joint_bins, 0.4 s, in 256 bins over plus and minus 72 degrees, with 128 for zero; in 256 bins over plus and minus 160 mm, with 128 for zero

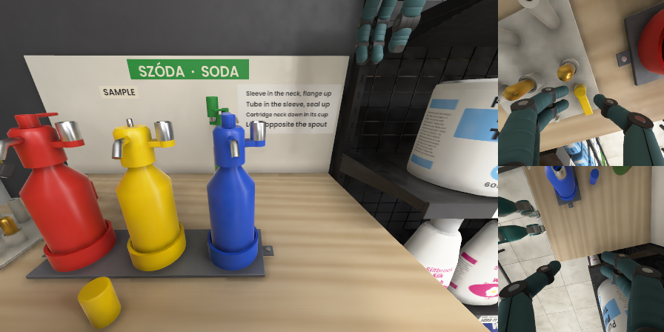R joints 108 61 -70 87 107 -102 62, 497 -194 366, 0 1 -100, 98 -18 0, 59, tips 0 -39 145, 12 38 147, -12 37 147. L joints 83 82 -103 83 -76 56 -101, 453 489 52, -1 1 -100, -40 -92 0, 36, tips 0 27 145, 12 -26 147, -12 -26 147. Torso joints 473. Base. Camera 201 -1 302, 93 -1 -37, -1 -100 0

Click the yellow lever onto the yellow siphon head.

128 128 128 128 128 128 128 121 128 128 128 128 128 128 128 128 128 125 125 128 125 128 125 128 40 128 123 128 128 132 128 128 133 129 128 128 128 128
